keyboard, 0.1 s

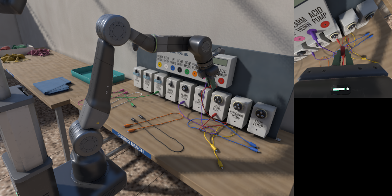R 320 348 890, 42 88 21, 38 4 -92, 13. Base. Camera 615, 1 43 90, 100 -1 0

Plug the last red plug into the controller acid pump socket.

> d9 f3 w11 q6 l1 x13
